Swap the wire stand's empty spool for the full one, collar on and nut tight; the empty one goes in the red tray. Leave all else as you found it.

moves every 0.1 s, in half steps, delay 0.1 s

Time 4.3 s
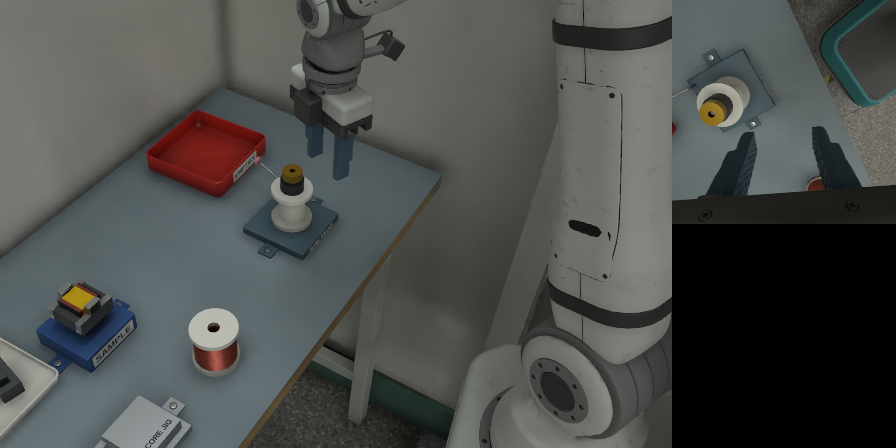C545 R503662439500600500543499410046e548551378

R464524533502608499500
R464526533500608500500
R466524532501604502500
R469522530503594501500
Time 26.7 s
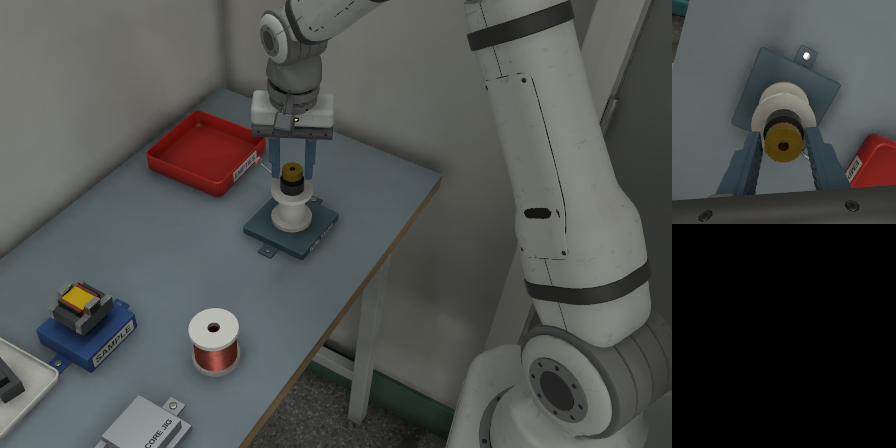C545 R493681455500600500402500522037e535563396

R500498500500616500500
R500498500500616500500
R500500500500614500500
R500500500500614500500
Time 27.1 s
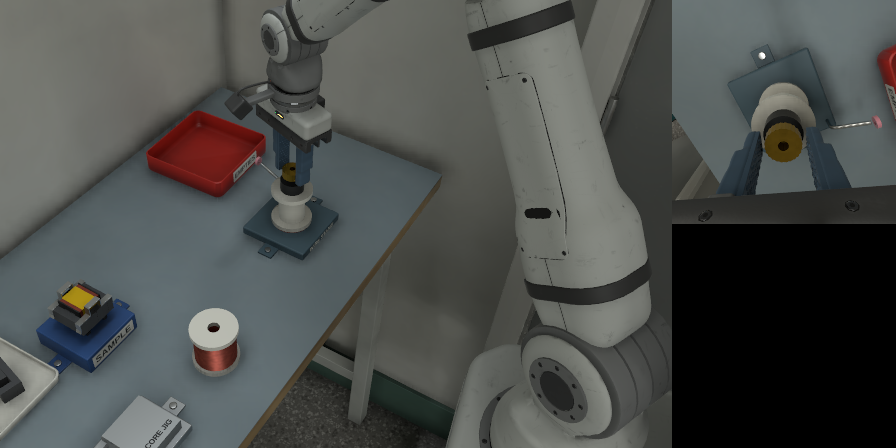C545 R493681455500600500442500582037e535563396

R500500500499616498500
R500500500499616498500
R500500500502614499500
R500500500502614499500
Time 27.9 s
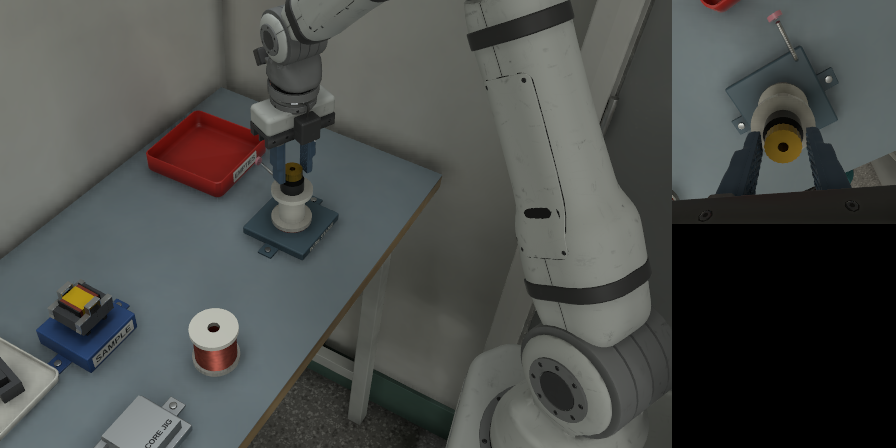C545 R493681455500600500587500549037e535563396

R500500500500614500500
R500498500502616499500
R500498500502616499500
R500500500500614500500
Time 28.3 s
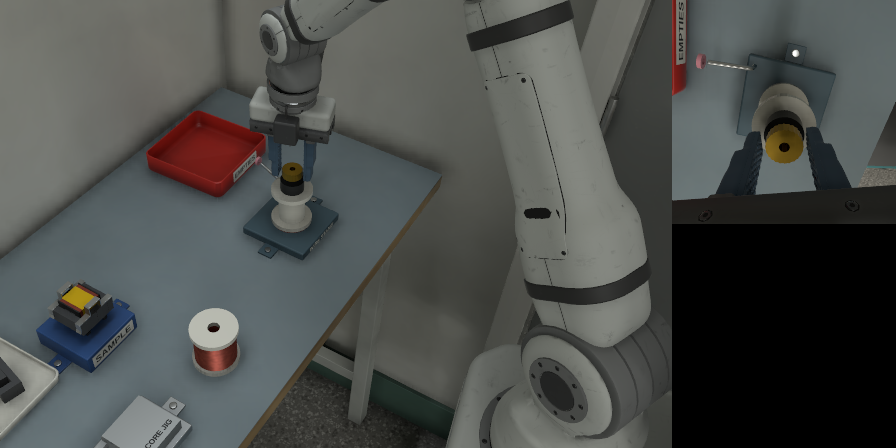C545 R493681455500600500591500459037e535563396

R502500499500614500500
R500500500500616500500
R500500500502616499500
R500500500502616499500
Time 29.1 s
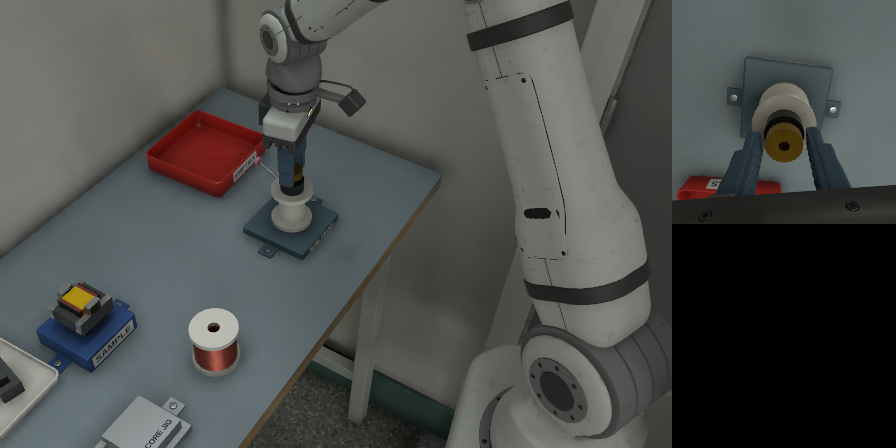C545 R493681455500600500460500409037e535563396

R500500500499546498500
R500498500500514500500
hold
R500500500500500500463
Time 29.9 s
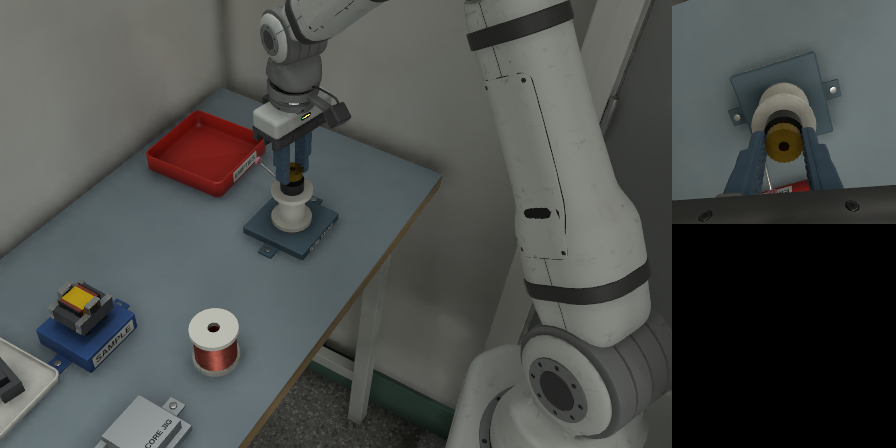C545 R493681455500600500433500425029e535563396

R500500500500430500500
R500500500500398500500
R500500500500386500500
R500500500500384500500
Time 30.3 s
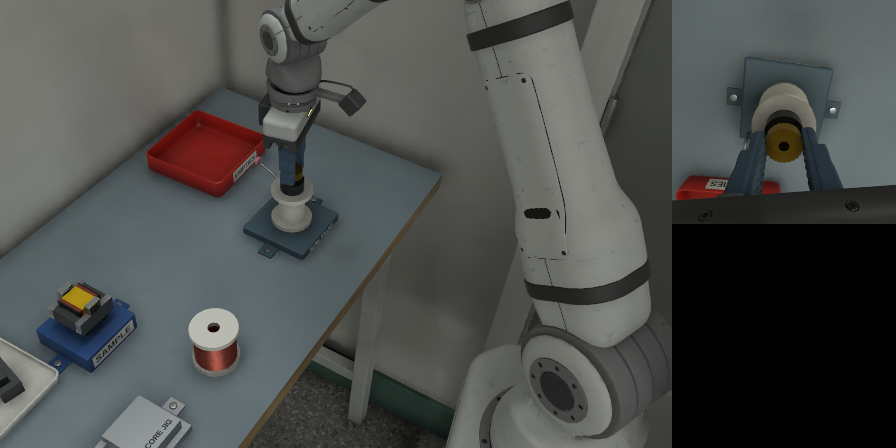C545 R493681455500600500480500402029e535563396

R500498500500384500500
R500498500498384501500
R500498500498384501500
R500498500498386501500
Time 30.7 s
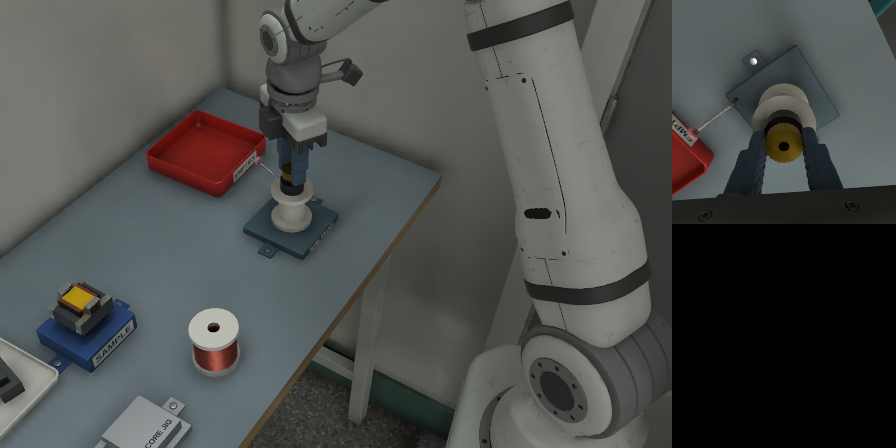C545 R493681455500600500568500427029e535563396

R501498502500386500500
R501498502500384500500
R501498502500384500500
R501498502500384500500
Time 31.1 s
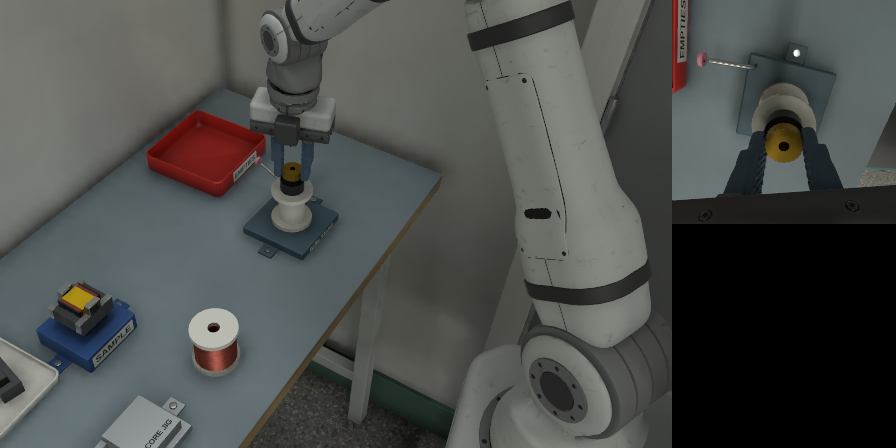C545 R493681455500600500600500491029e535563396

R500498500499384498500
R500498500499386498500
R500498500498386501500
R500498500500384500500
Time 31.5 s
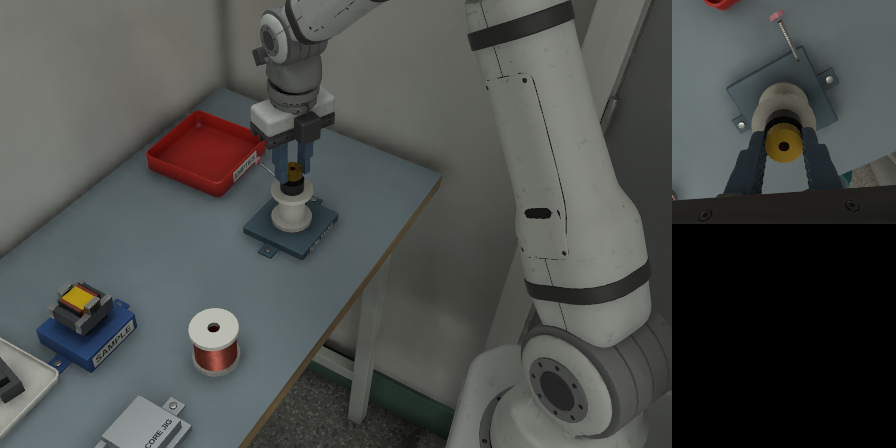C545 R493681455500600500567500575029e535563396

R500498500500384500500
R500498500500384500500
R500496500500384500500
R500496500498384501500
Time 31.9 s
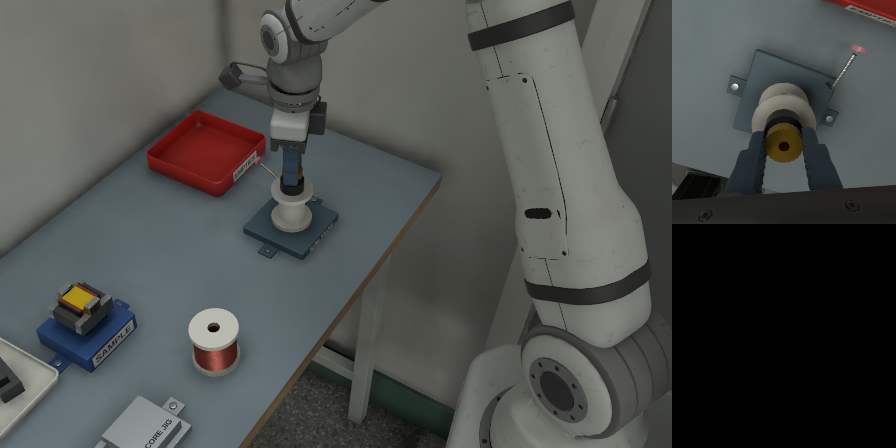C545 R493681455500600501499499600029e535563396

R500496500500386500500
R500496500499386498500
R500496500499384498500
R500496500500384500500
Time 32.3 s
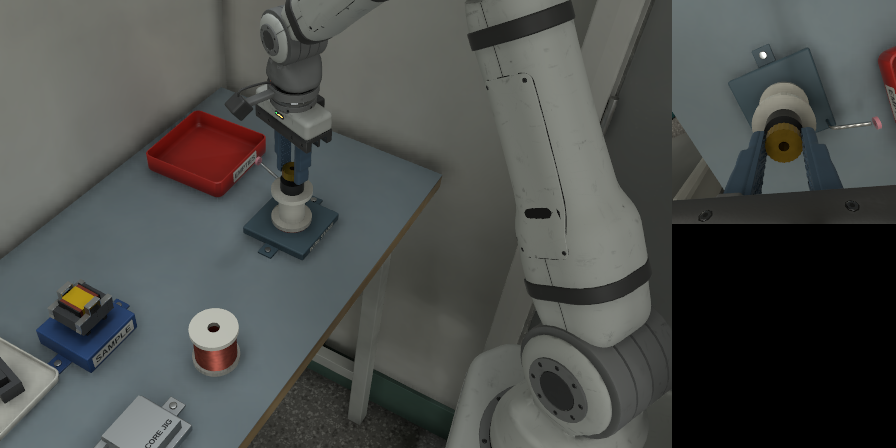C545 R493681455500600500426500567029e535563396

R500496500498384501500
R500494500498384501500
R500494500500386500500
R500494500500410500500
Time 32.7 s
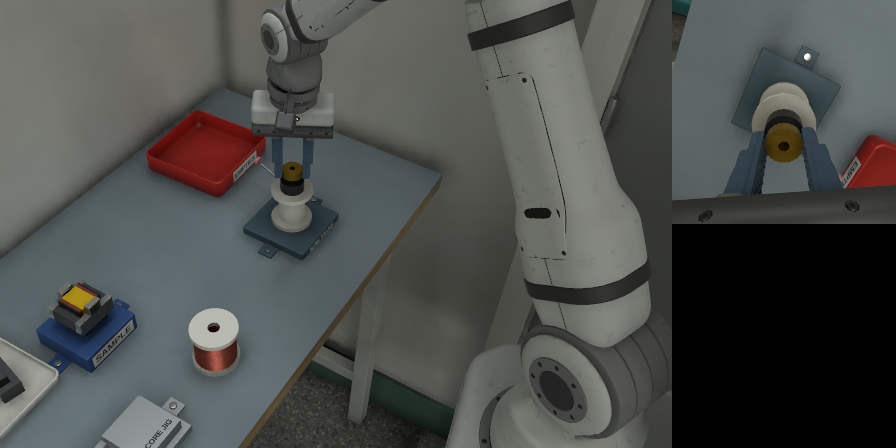C545 R493681455500600500402500479029e535563396

R500494500500454500500
hold
hold
R500500500
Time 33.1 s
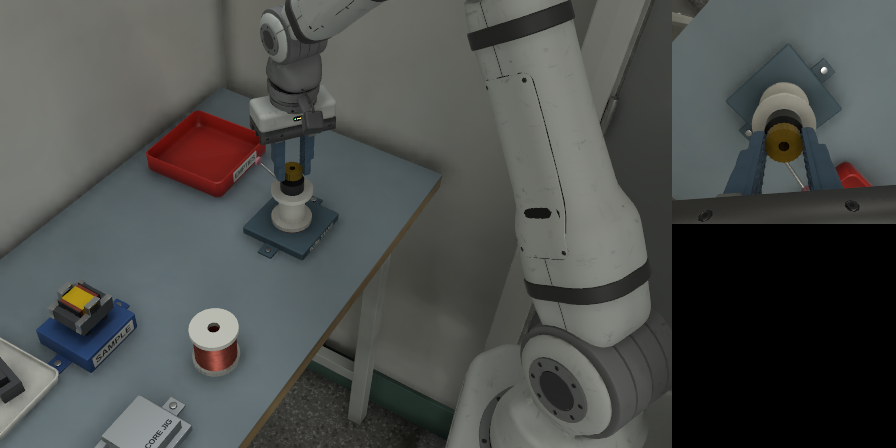C545 R493681455500600500408500460029e535563396

hold
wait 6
R500500500500500500510
R500500500500500500508
hold
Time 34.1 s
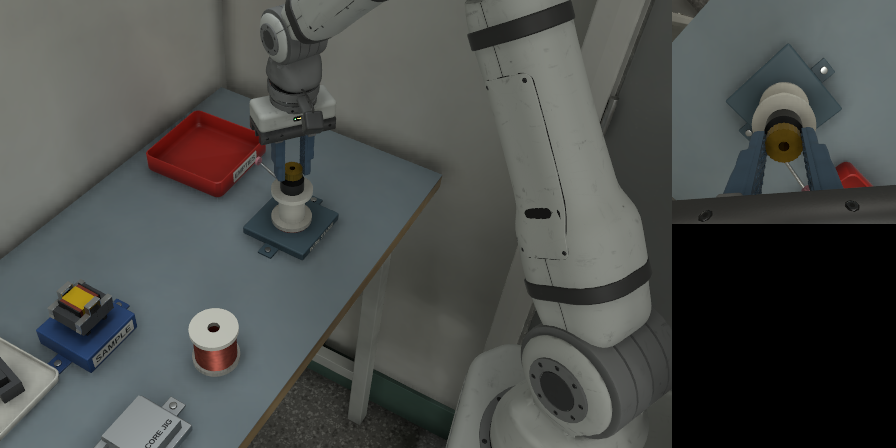C545 R493681455500600500408500460029e535563396

hold
hold
R500498500500528500500
R500496500500570500500
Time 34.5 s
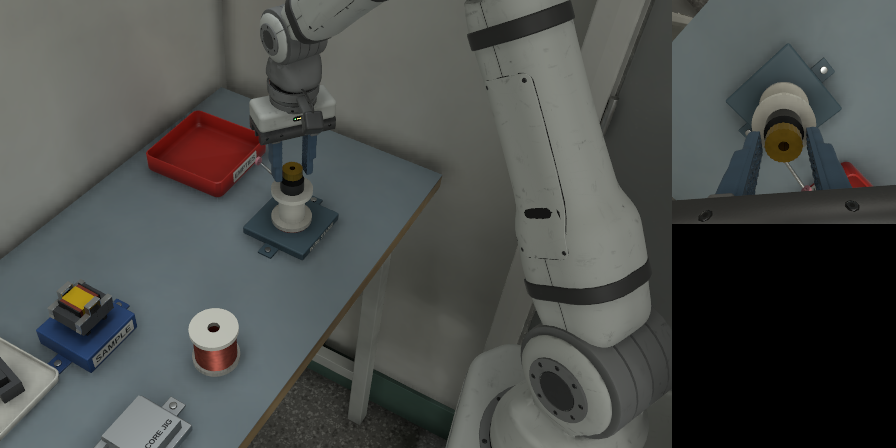C545 R493681455500600500408500460037e535563396

R502496499500598500500
R502500499500608500500
R500502500500610500500
R500502500500610500500
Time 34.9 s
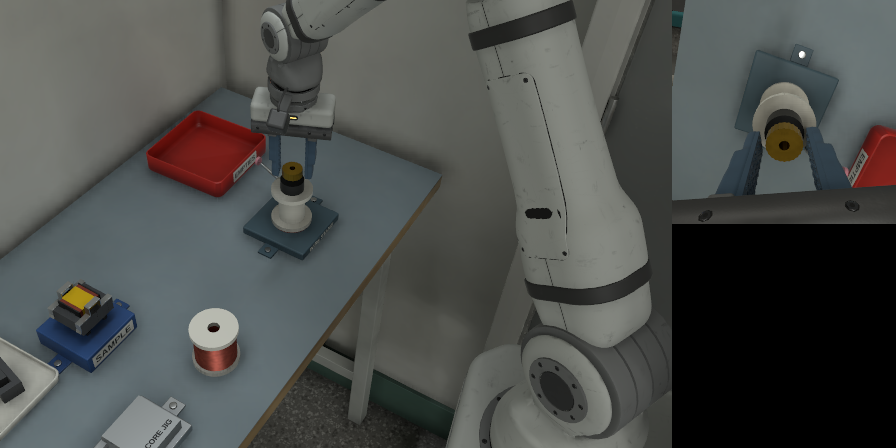C545 R493681455500600500402500520037e535563396

R500500500502610499500
R500500500501610497500
R500500500500608500500
R500500500500608500500
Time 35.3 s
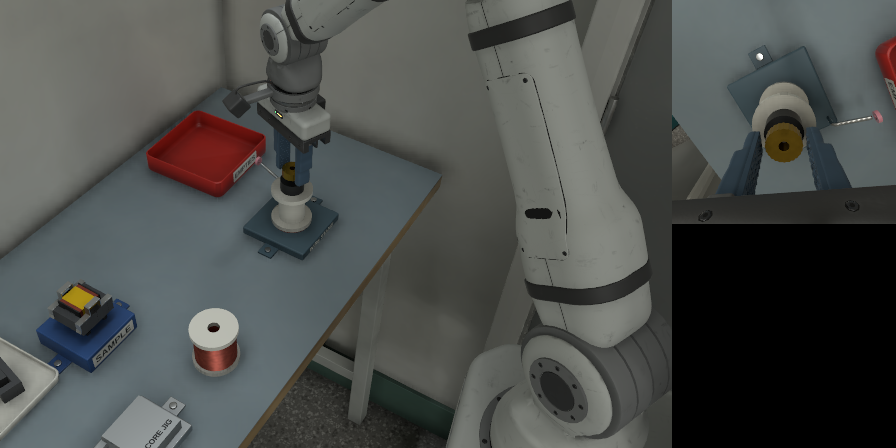C545 R493681455500600500455500589037e535563396

R502498499500610500500
R500500500500610500500
R500500500500610500500
R500500500500610500500
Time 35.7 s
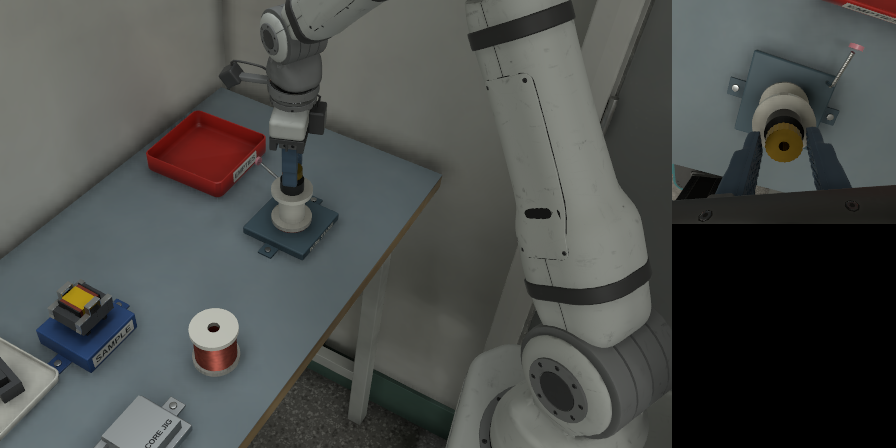C545 R493681455500600500522500597037e535563396

R500500500500582500500
R500500500500538500500
R500500500500510500500
R500498500500500500463
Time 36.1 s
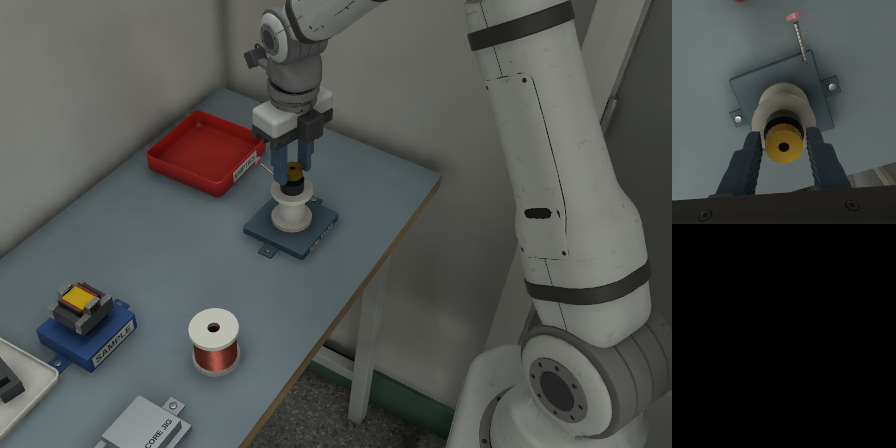C545 R493681455500600500572500570037e535563396

hold
hold
hold
hold
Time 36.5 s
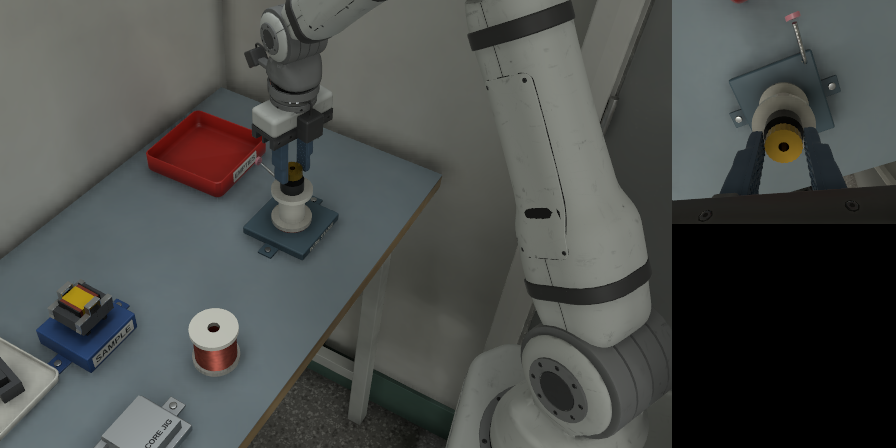C545 R493681455500600500571500570029e535563396

hold
hold
R500500500500472500500
R500500500500430500500
R500500500500402500500
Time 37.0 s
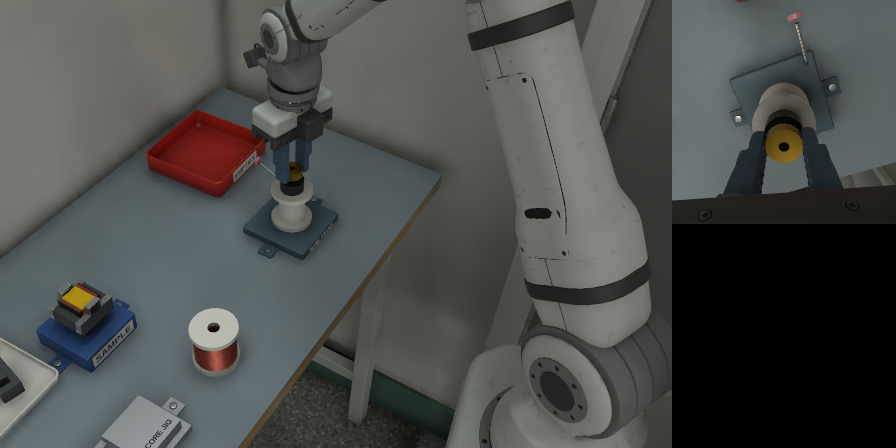C545 R493681455500600500566500575029e535563396

R500500500500392500500
R500500500500390500500
R500500500500390500500
R500498500500390500500
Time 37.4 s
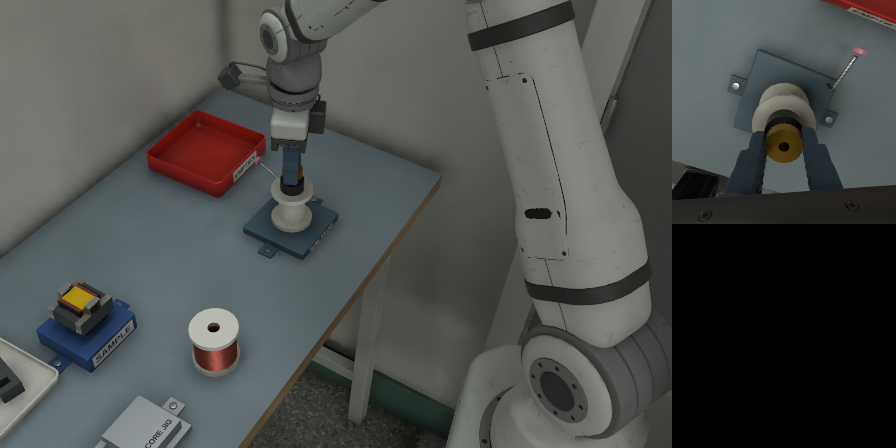C545 R493681455500600500498500600029e535563396

R501498502500390500500
R501498502498390501500
R501498502498392501500
R501498502500392500500
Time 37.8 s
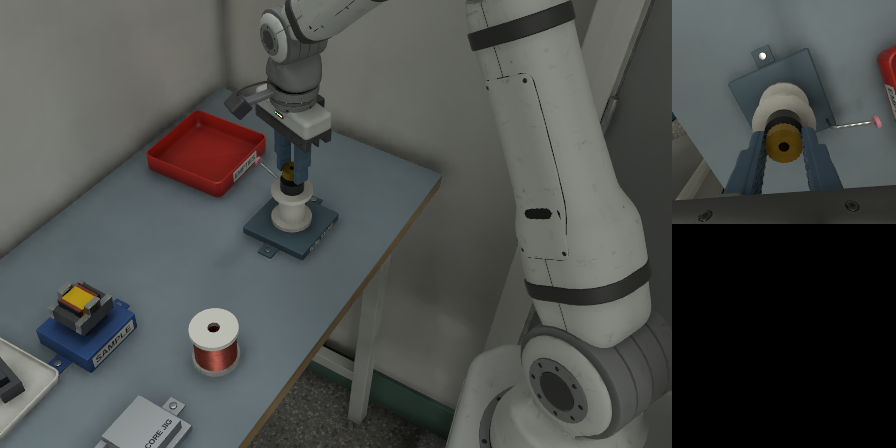C545 R493681455500600500421500561029e535563396

R500496500500390500500
R500496500500390500500
R500498500500390500500
R500498500500418500500
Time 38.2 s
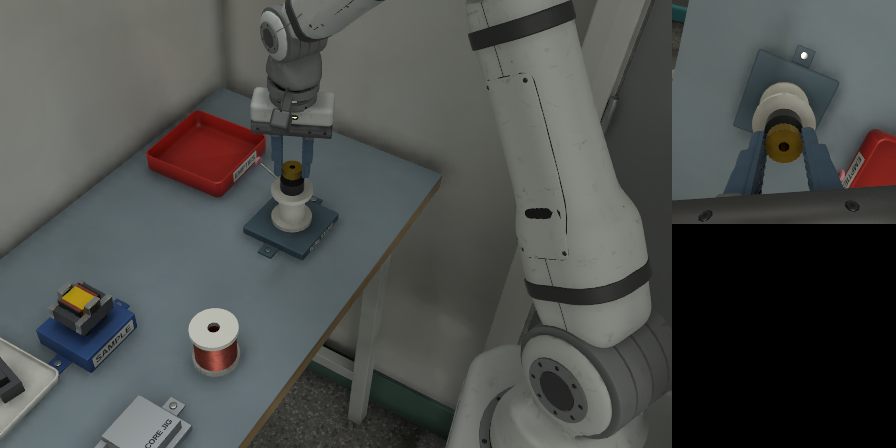C545 R493680455500600500401500486029e535563395

R500498500500462500500
R500498500500490500500
R500500500
hold
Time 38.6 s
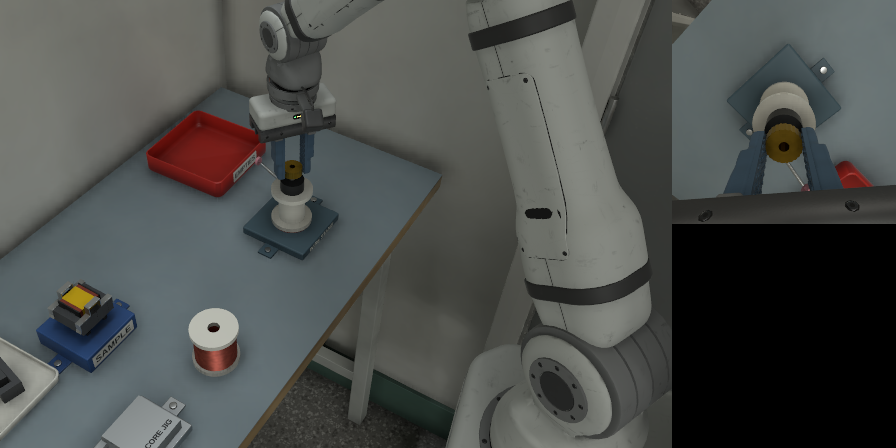C545 R493680455500600500409500460029e535563395

R500494500
R500482500
R500474500
R502472499
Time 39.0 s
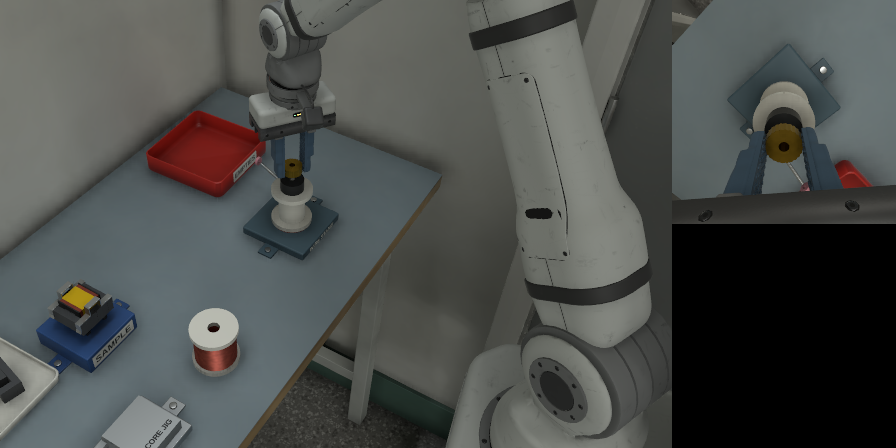C545 R493678455500600500409500460029e536562394

R502480499
R500490500
hold
hold
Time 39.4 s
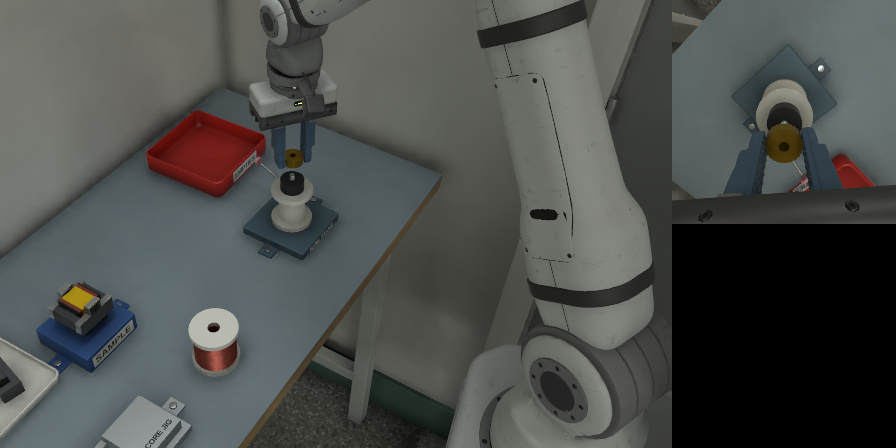C545 R493675455500600500408500460029e537561393

hold
hold
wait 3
R485500483500526500500
R468500463500554500500
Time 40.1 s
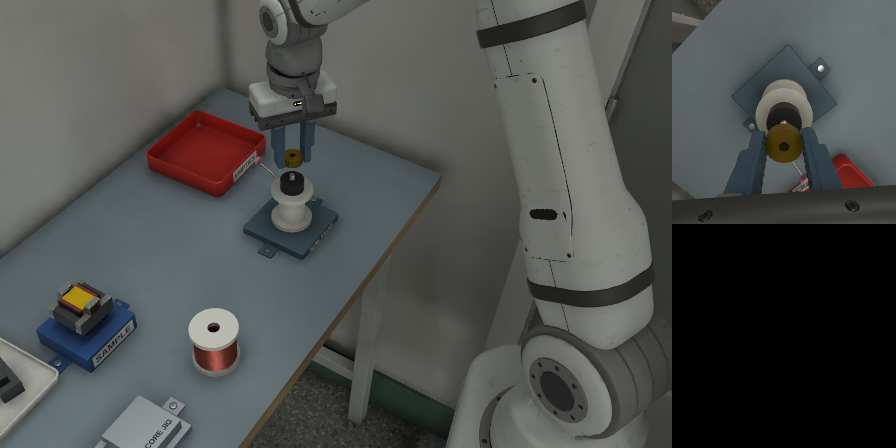C545 R493675454500600500408500461029e537561393

R454500443500576500500
R447500436500590500500
R444506434500598500500
R444516434500600500500
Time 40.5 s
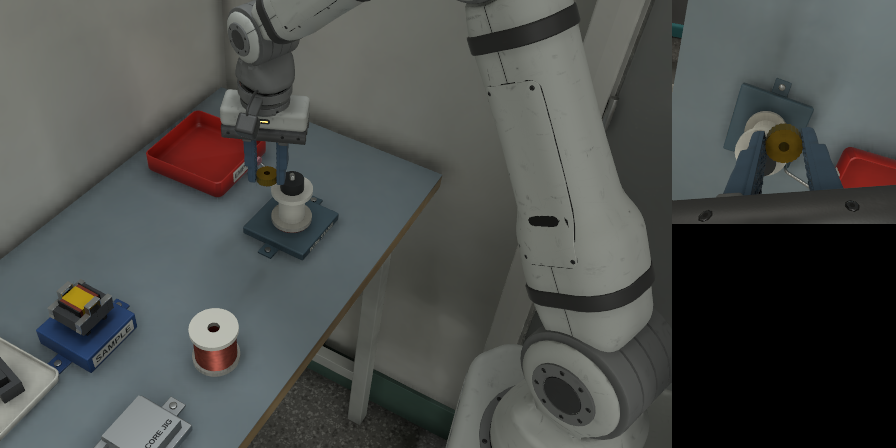C545 R483675443500600500402500518029e533560389

R451536441500600500500
R461556451500600500500
R472574465500600500500
R481582476500598500500
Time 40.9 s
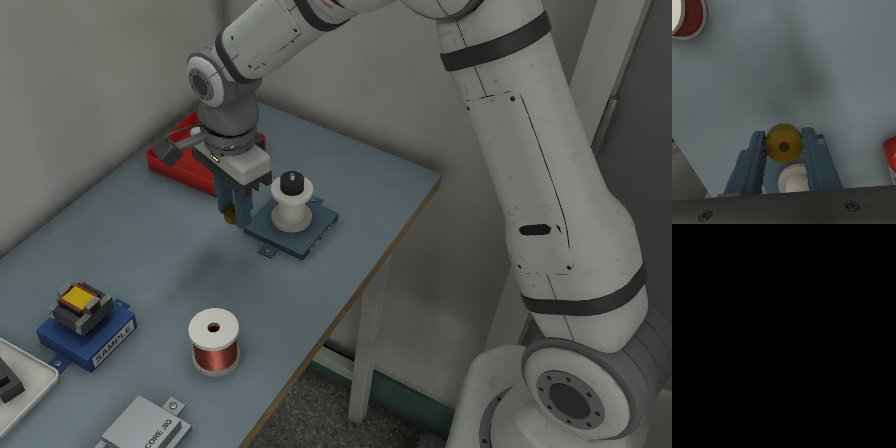C545 R473684431500600500438500579029e526562386

R489584486500596500500
R493578492501586502500
R499562498501554502500
R500542500500522500500
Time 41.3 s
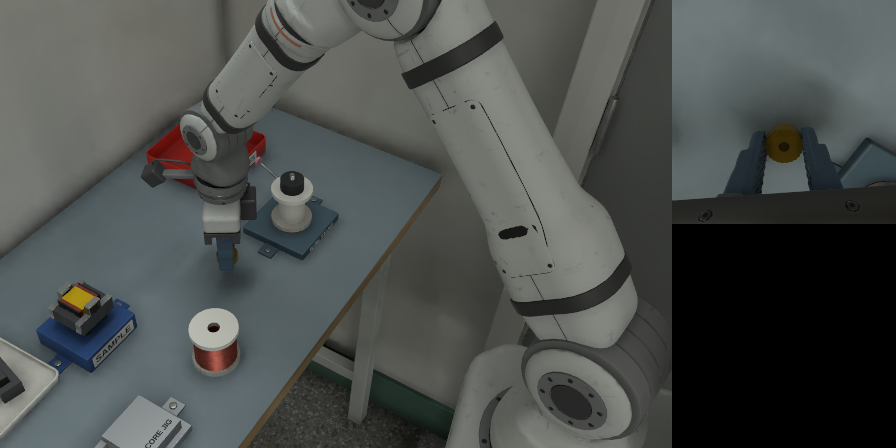C545 R470701428500600500498500600029e517570390

R500526500
R500518500
hold
hold
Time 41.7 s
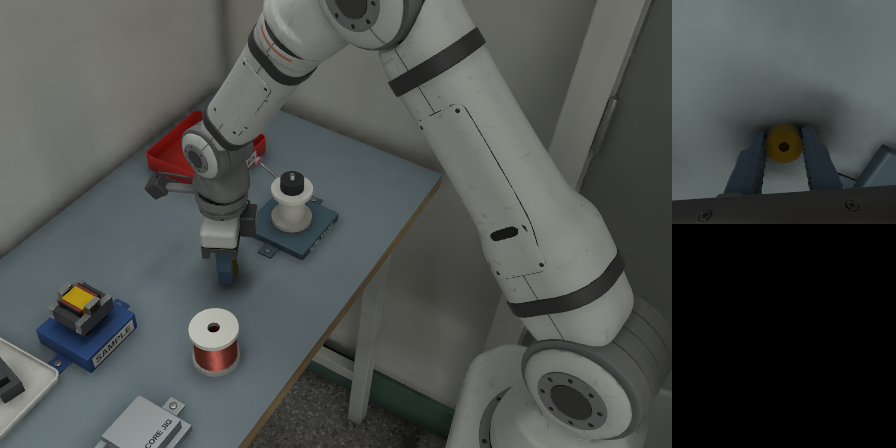C545 R470707428500600500502500600029e514574393

R500502500500500500517
hold
hold
hold
hold
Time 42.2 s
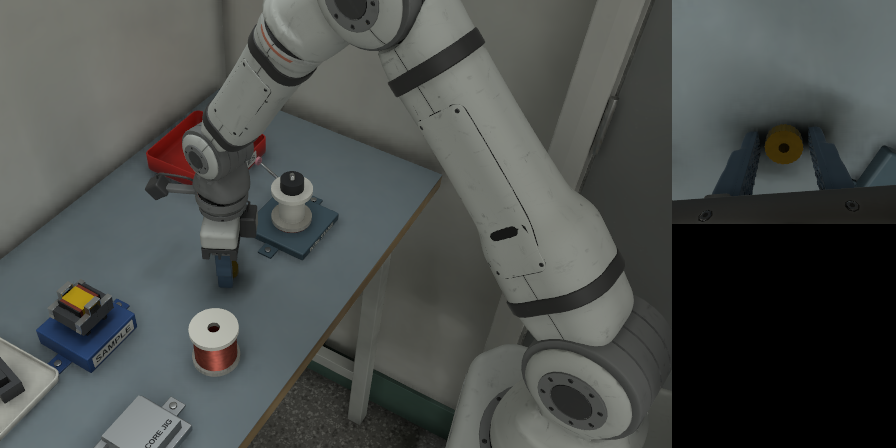C545 R470707428500600500502500600045e514574393

hold
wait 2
R501480502
R501458502500502500506
R503432501500510500500
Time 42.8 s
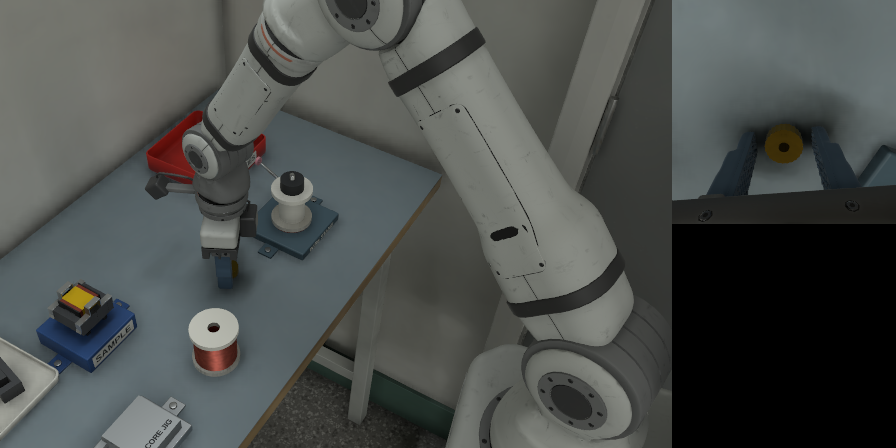C545 R470705429500600500502500600046e516572392

R505416504500518500500
R513402513500526500500
R523400526500530500500
R540414546500530500500
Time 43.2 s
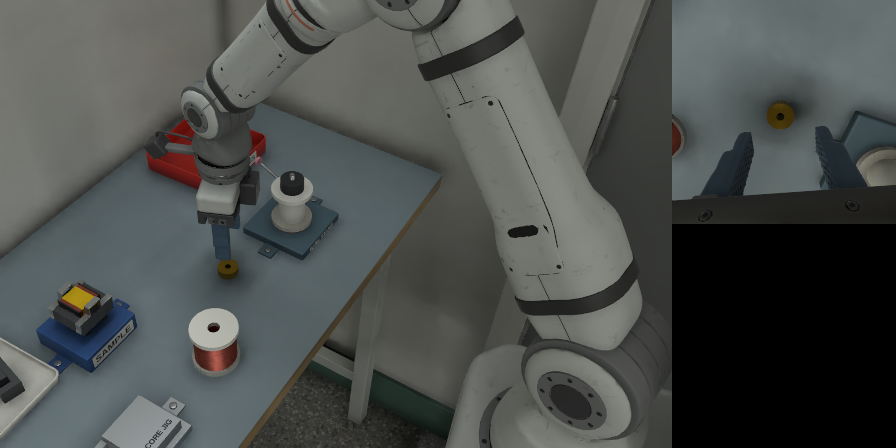C545 R472686431500600500517500599052e526563386

R553436564500530500500
R564464578500530500500
R568490583501530497500
R563520574501528497500
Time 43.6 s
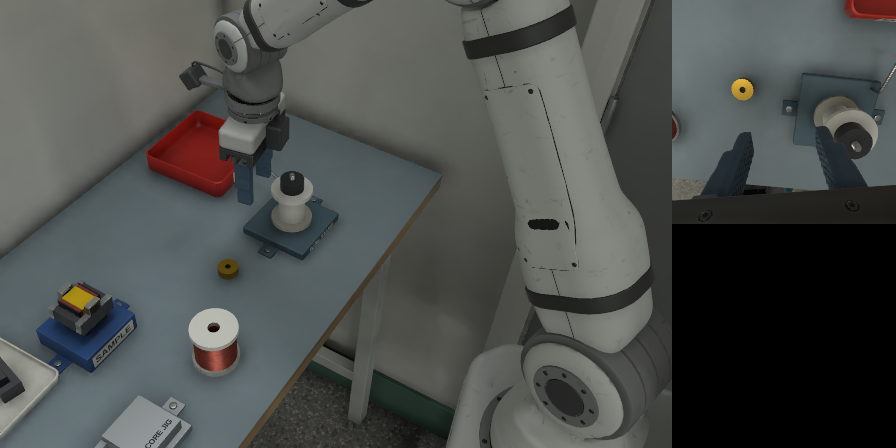C545 R484675444499600500538500592052e534560390

R550540561500526500500
R530548534500516500500
R510544513
R500534500
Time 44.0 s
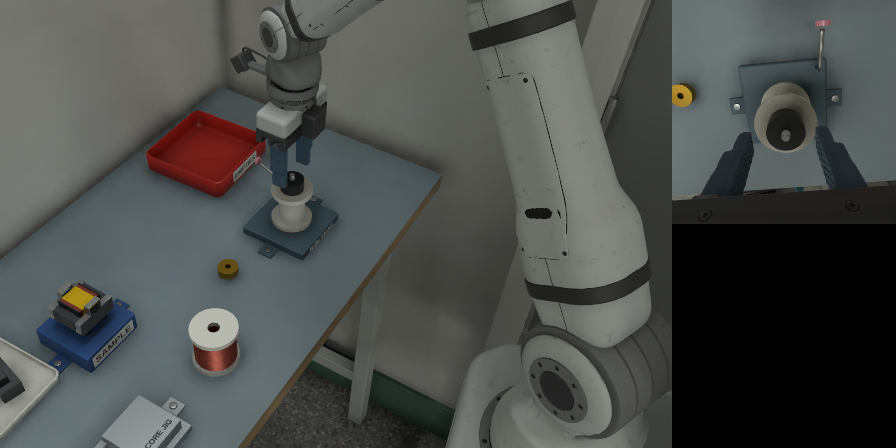C545 R493681455500600499551501586052e535563396

R499522498
R500510500
hold
hold
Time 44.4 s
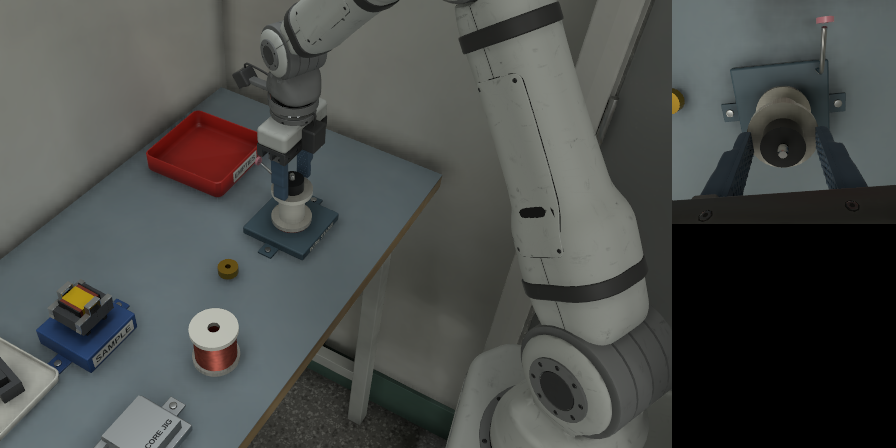C545 R493687455500600500551500586052e533566398

hold
R500500500500500500476
hold
hold
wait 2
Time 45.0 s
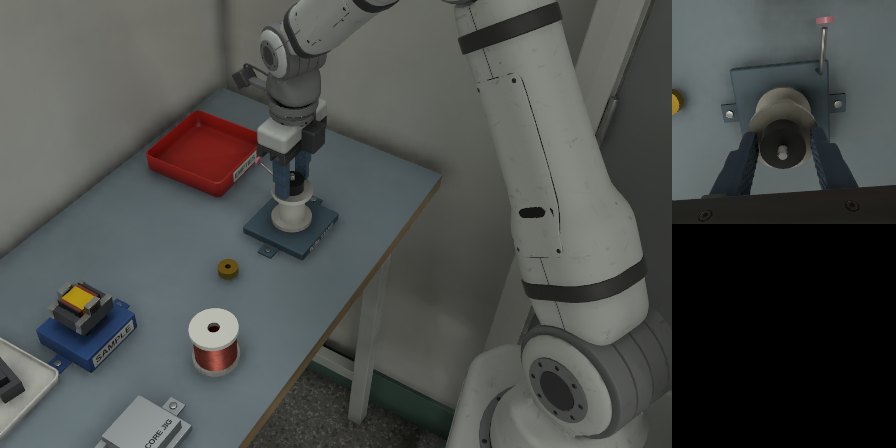C545 R493687455500600500551500586039e533566398

hold
hold
R500498500500500500492
R500492500
R500482500
